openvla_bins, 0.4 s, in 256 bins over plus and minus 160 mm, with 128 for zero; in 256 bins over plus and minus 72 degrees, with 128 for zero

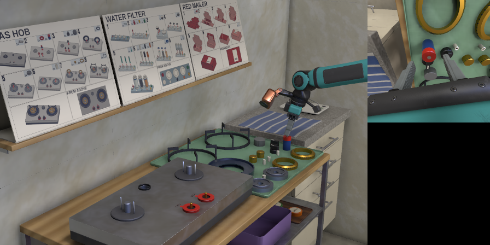R 439 32 2256, -23 90 38, -34 29 -90, 60. Camera 831, 0 -95 -31

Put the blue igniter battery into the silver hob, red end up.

127 128 127 128 128 128 140
